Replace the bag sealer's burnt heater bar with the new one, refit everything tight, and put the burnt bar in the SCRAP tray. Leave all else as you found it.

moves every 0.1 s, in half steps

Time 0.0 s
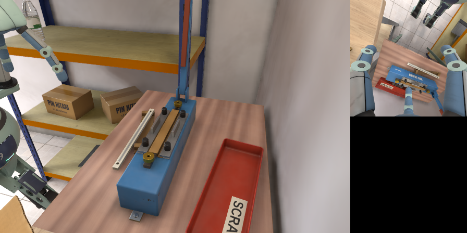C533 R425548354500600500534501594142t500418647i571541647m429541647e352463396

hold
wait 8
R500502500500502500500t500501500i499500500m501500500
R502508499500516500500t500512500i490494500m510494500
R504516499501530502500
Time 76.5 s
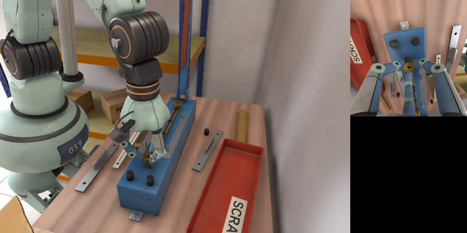C533 R487589345500600500446500584021t500482646i516509646m484510646e435473392

R500500500500584500500t500497500i502502500m497501500
R500500500500600500500t500497500i502502500m497501500
R500500500500604500500
R500500500501604502500
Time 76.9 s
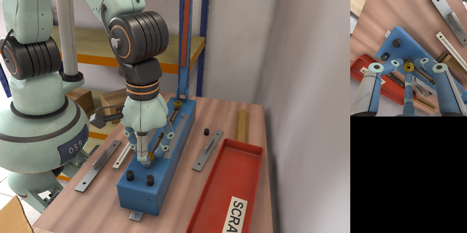C533 R487589345500600500517500599027t500479647i518511646m481511647e435473392

R500500500501606502500t500499500m499501500
R502500499500606500500t500499500i501500500
R500500500500606500500t500499500
R500500500500606500500m499500500
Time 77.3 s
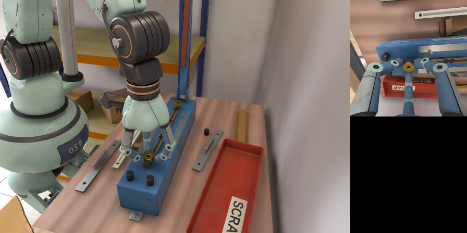C533 R487589345500600500582500557029t500478647i519511646m481511647e435473392

R500500500500604500500
R500500500502604499500
R500500500502604499500
R500500500500606500500i501501500
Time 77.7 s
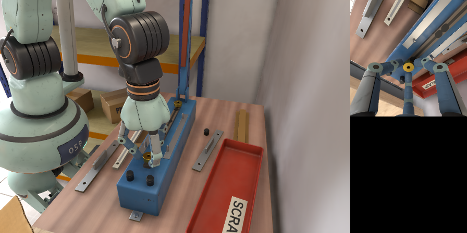C533 R487589345500600500600500492029t500477647i519511646m480511647e435473392

R500500500500606500500
R500500500500604500500
R500500500500604500500
R500500500500604500500
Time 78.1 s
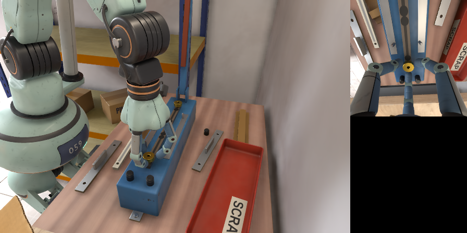C533 R487589345500600500556500417030t500477647i520512646m480511647e435473392

R500500500500606500500
R500500500502604499500
R500500500502604499500
R499500498500604500500
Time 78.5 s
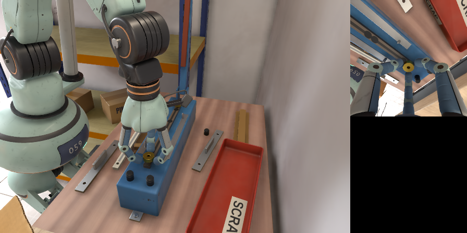C533 R487589345500600500481500402030t500477647i520512646m480511647e435473392

R500500500500604500500
R500500500500604500500
R500500500500606500500
R500500500500604500500
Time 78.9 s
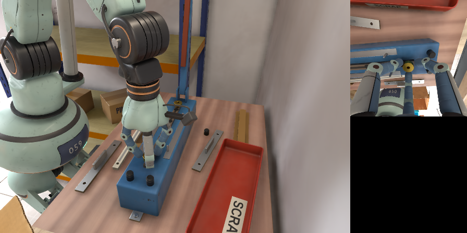C533 R487589345500600500417500444030t500477647i520512646m480511647e435473392

R500500500500604500500
R500500500500606500500
R500500500500604500500
R500500500500604500500
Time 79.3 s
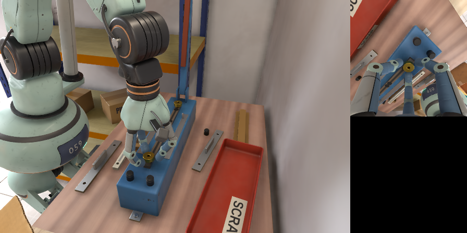C533 R487589345500600500401500510030t500477647i520512646m480511647e435473392

R500500500500596500500
R500500500500560500500
R500500500500522500500
hold
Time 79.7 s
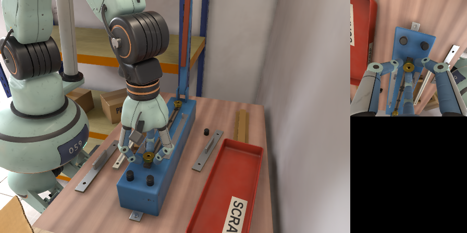C533 R487589345500600499416500554030t500477647i520512646m480511647e435473392

hold
Rt500505500i497498500m505498500
R501498502500490500500
R501498502500454500500t500505500i496498500m505497500
R500500500500416500500t500501500i496498501m500499500
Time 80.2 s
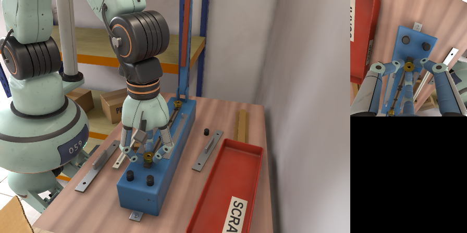C533 R487589346500600499409500541023t500481647i518511646m483510647e435473392

R499500498500398500500t500502499i499499500m502499499
R500500500500396500500t500507497i493495496m510496495
R500500500500396500500t500513494i486491491m519492490
R500500500500396500500t500516492i483489489m522489488
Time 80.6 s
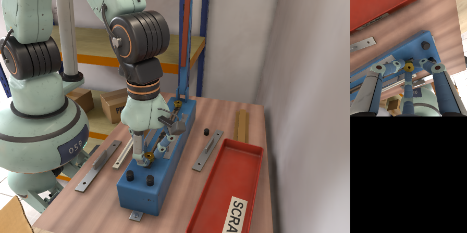C533 R487589345500600500406500466020t500483646i516510646m484509646e435473392

R500500500500394500500
R500500500500394500500m520490489
R499500498500396500500
R499500498500396500500
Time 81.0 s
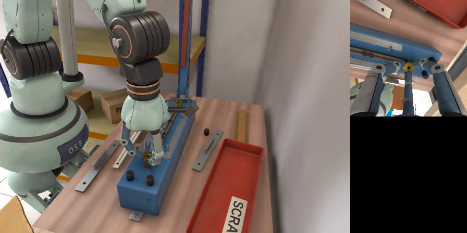C533 R487589346500600500458500409019t500483646i515509646m484508646e435473392

R499498498500396500500
R499500498500394500500
R500500500499394498500
R500500500499394498500
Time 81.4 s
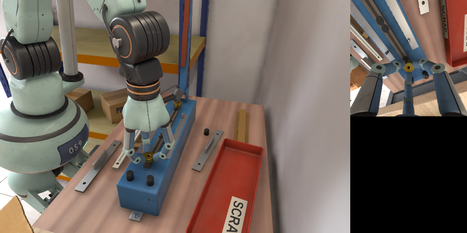C533 R487589346500600500525500403019t500483646i515509646m484508646e435473392

R501500497500396500500
R501500497500396500500
R502500499500396500500
R502500499500394500500
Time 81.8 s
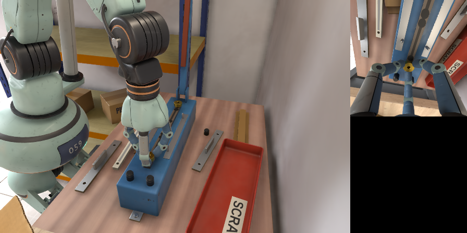C533 R487589345500600500591500458019t500483646i516509646m484508646e435473392

R502500499500394500500
R500500500499394498500
R500500500499396498500
R502500499500396500500
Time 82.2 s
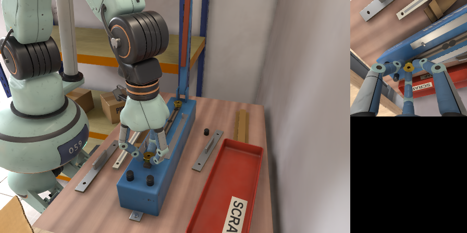C533 R486589345500600500594500535019t500483646i516509646m484508646e435473392

R502500499500396500500
R500500500500394500500
R501500502500396500500
R501500502500394500500
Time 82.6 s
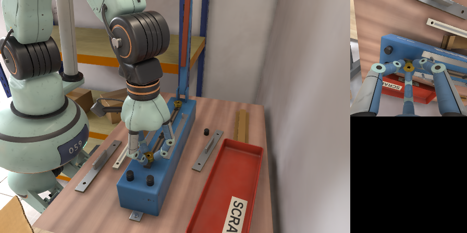C533 R487589345500600500541500591019t500483646i516509646m485509646e435473392

R500500500499394498500
R500500500499396498500
R500500500500396500500
R500500500500402500500
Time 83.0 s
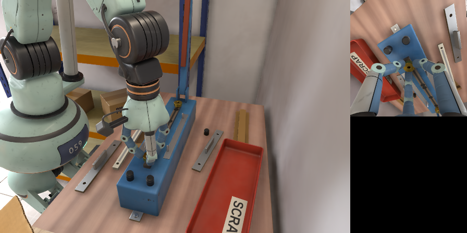C533 R487589345500600500464500593019t500483646i516509646m484509646e435473392

R500500500500440500500
R500500500500478500500
hold
hold
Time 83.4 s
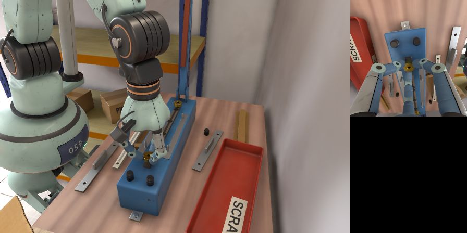C533 R487589345500600500440500580019t500483646i516509646m484509646e435473392

Rt500511495i487492493m515493492
R500500500500508500500t500504499i495497498m505497498
R500500500500544500500t500499500i501500500m499500500
R498500501500584500500t500497500i502502500m497501500
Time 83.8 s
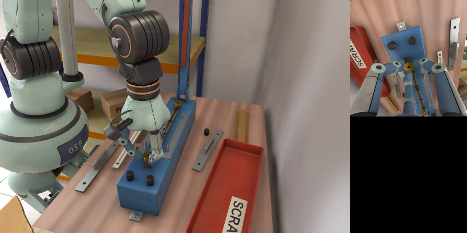C533 R487589345500600500460500592023t500481647i518509646m483510647e435473392

R498500501500602500500t500497500i502502500m497501500
R500500500500604500500
R502500499501604502500i500500499
R502500499501604502500t500499500i501500500m499501500
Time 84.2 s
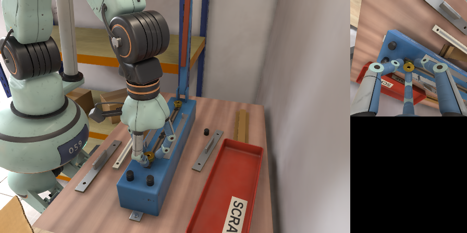C533 R487589345500600500537500593027t500479647i519511646m481511647e435473392

R500500500500604500500t500498500
R498500501500604500500
R500500500500604500500i501501501
R500500500500606500500
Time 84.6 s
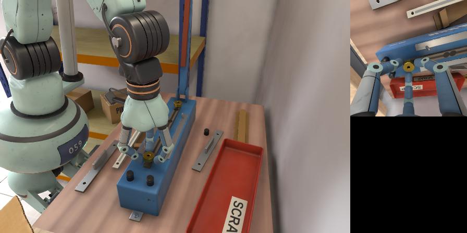C533 R487589345500600500592500540030t500477647i520511646m480511647e435473392

R500500500500604500500
R500500500500606500500
R500500500500604500500
R500500500502604499500
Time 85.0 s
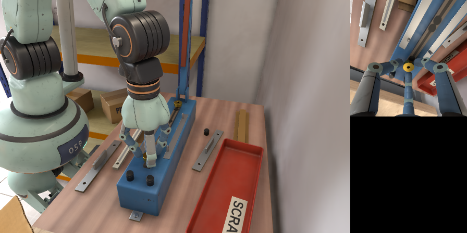C533 R487589345500600500593500463030t500477647i520512647m480511647e435473392

R500500500502604499500
R500500500500606500500
R500500500500604500500
R500500500500604500500
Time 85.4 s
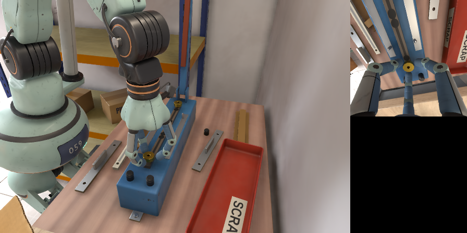C533 R487589345500600500547500412030t500477647i520512647m480511647e435473392

R500500500500604500500
R500500500500606500500
R500500500500606500500
R500500500500606500500
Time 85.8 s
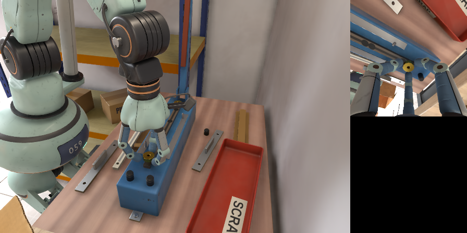C533 R487589345500600500471500404030t500477647i520512647m480511647e435473392

R500500500500606500500
R500500500500606500500
R500500500500604500500
R500500500500604500500
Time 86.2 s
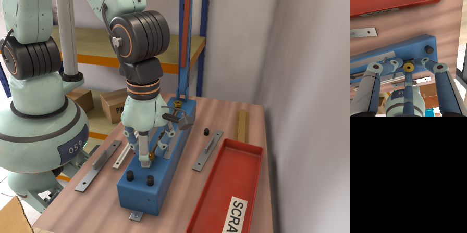C533 R487589345500600500408500462030t500477647i520512647m480511647e435473392

R500500500500604500500
R500500500500606500500
R500500500500604500500
R500500500500596500500
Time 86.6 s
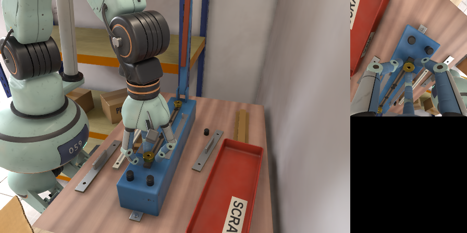C533 R487589345500600500407500538030t500477647i520512647m480511647e435473392

R500500500500562500500
hold
R500500500500504500500
hold
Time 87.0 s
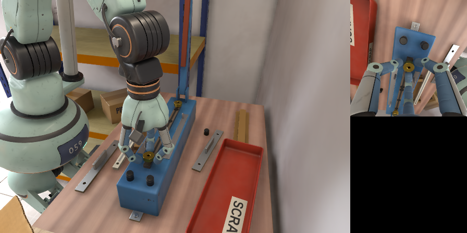C533 R487589345500600500416500555030t500477647i520512647m480511647e435473392

hold
R500500500500498500500t500505500i495497500m505497500
R500500500500488500500
R500500500500452500500t500505500i495497500m505497500
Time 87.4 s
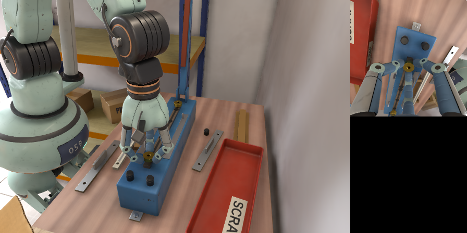C533 R487589345500600500412500548023t500481647i517510647m483510647e435473392

R500500500500416500500t500501500i499499500m502499500
R500500500500398500500t500506497i492495496m509496496
R500500500500396500500t500512494i485491491m516492491
R500500500500396500500t500515492i481488488m521489487
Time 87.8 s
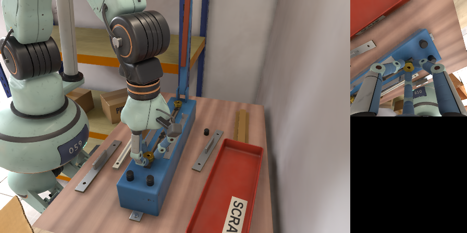C533 R487589345500600500403500475020t500482646i515509646m484508647e435473392

R500500500500396500500m520490488
R500498500500394500500
R500498500500396500500
R500498500500396500500
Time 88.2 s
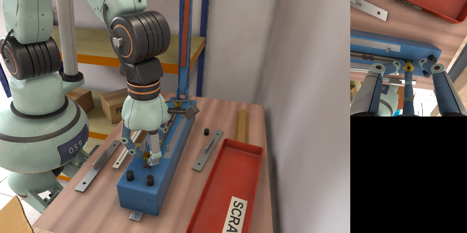C533 R487589346499600500449500414020t500483646i515509646m484508646e435473392

R499498498500396500500
R499498498500394500500
R500498500500396500500
R500498500500394500500
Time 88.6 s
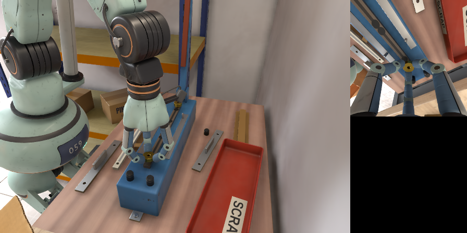C533 R487589346499600500525500403020t500482646i515509646m484508646e435473392

R500498500502396499500
R500500500502396499500
R500500500500396500500
R500498500499394498500
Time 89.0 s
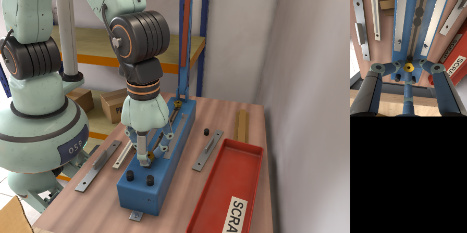C533 R487589346500600500587500450020t500482646i515509646m484508646e435473392

R500498500500396500500
R500500500500396500500
R500500500500396500500
R500498500500394500500
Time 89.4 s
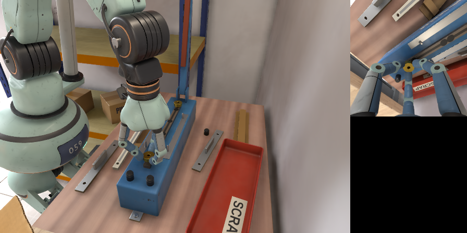C533 R487589345500600500597500525020t500482646i515509646m484509646e435473392

R500498500500394500500
R500500500499394498500
R500500500499396498500
R500498500500396500500
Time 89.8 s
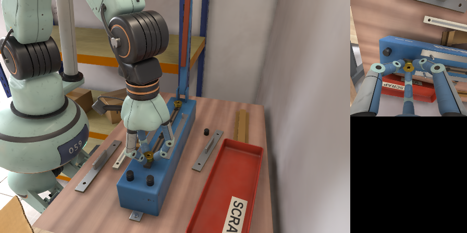C533 R487589345500600500550500586020t500483646i515509646m484509646e435473392

R500500500498396501500
R500500500500394500500
R500498500500396500500
R500500500500394500500
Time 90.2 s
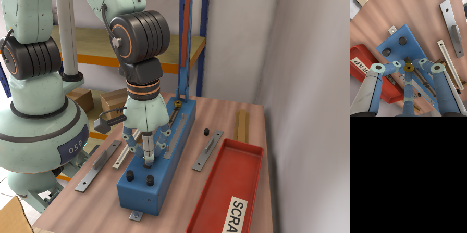C533 R487589345500600500484500599020t500483646i515509646m484509646e435473392

R500500500499402498500
R500500500500440500500
R500500500500478500500
Rt500512495i485490491m517493491
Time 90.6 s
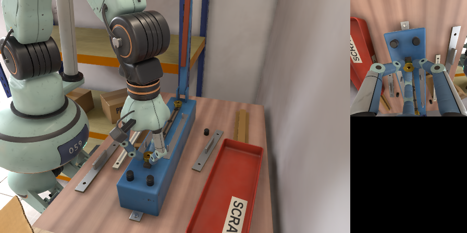C533 R487589345500600500441500581020t500483646i515509646m484509646e435473392

Rt500509496i488491493m514494493
Rt500507497i491493495m511496495
Rt500503499i496498499m504498499
R500498500t500499500i500501500m499500500
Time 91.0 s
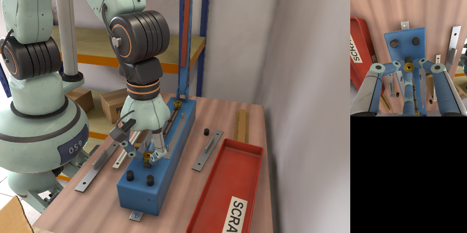C533 R487589345500600500441500581021t500482646i517509647m484510647e435473392

Rt500497500i502502500m497501500
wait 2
Ri501501500m498501500
Rt500499500i501501500
R500500500500506500500i501501500
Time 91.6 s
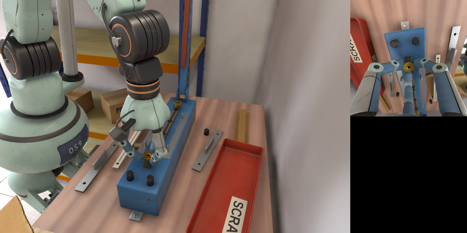C533 R487589345500600500441500581027t500479646i519511647m481511647e435473392

R500500500500542500500t500498500
R500500500500582500500i501500500
R500500500500602500500
R500500500500606500500
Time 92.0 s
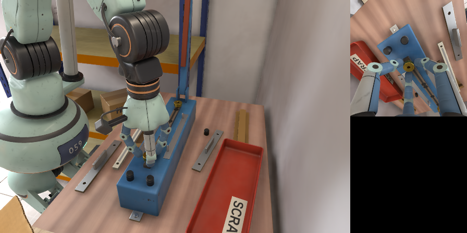C533 R487589345500600500488500599030t500477646i520511647m480511647e435473392

R500500500500606500500
R500500500501604502500
R500500500501604502500
R500500500500604500500
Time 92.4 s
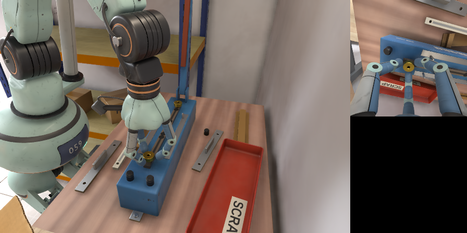C533 R487589345499600500562500578030t500477646i520511647m480511647e435473392

R500500500500604500500
R500500500500604500500
R500500500500606500500
R500500500500606500500
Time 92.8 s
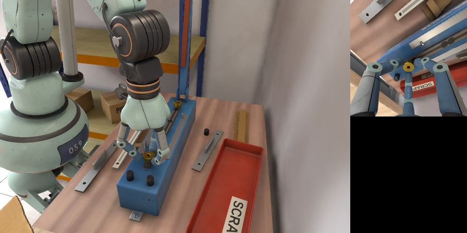C533 R487589345500600500599500512030t500477646i520511647m480511647e435473392

R500500500500606500500
R500500500500604500500
R500500500502604499500
R500500500502604499500
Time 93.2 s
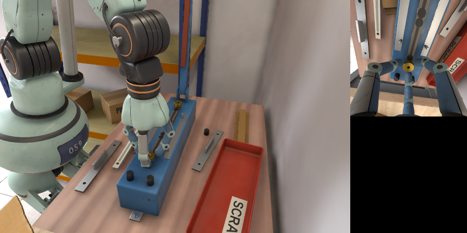C533 R487589346500600500584500445030t500477646i520511647m480511647e435473392

R499500498500604500500
R500500500500604500500
R500500500500606500500
R500500500500604500500
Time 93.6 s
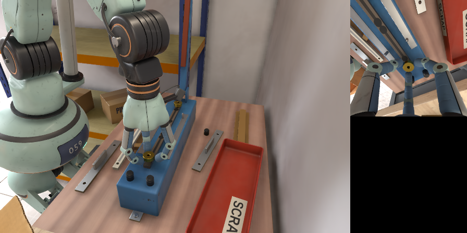C533 R487589345500600500510500401030t500477646i520511647m480511647e435473392

R500500500500604500500
R500500500500604500500
R500500500500604500500
R500500500500604500500
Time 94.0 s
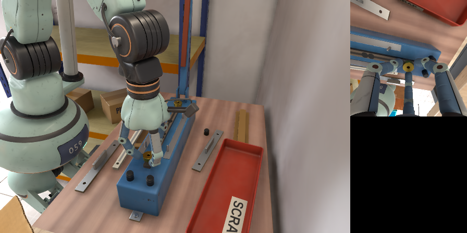C533 R487589345500600500445500416030t500477646i520511647m480511647e435473392

R500500500500606500500
R500500500500604500500
R500500500500606500500
R500500500500604500500
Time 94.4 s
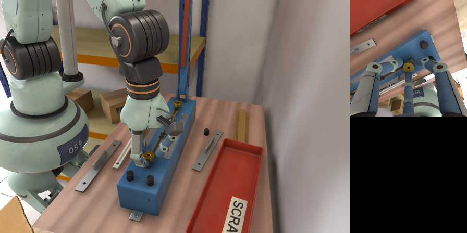C533 R487589345500600500400500490030t500477646i520511647m480511647e435473392

R500500500500604500500
R500500500500598500500
R500500500500560500500
R501500502500520500500
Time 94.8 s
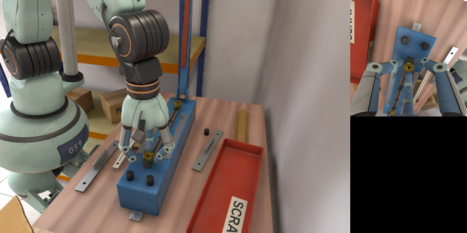C533 R487589345500600500415500552030t500477646i520511647m480511647e435473392

hold
R500500500
Rt500504500i496498500m505498500
hold
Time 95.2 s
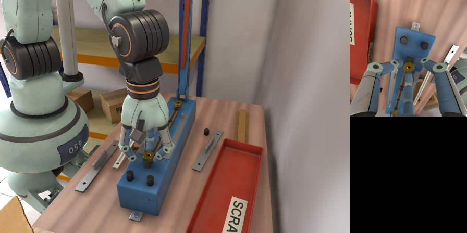C533 R487589345500600500415500553026t500479646i518510647m482510647e435473392

R500500500500492500500t500504500i495498500m505497500
R500500500500456500500t500504501i495497500m500499500
R499500498500418500500t500500501i498499499m502499499
R499500498500398500500t500505497i492494495m510495495
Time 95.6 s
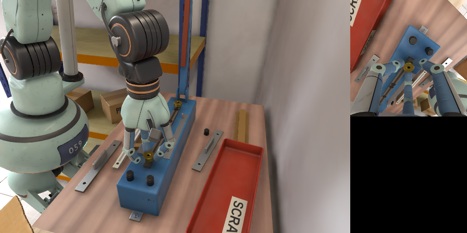C533 R487589345500600500401500515023t500481647i516510647m482509647e435473392

R500500500500394500500t500511494i486490491m518491491
R500500500500396500500t500515492i482488489m522489488
R500500500500396500500m521490488
R500500500500394500500
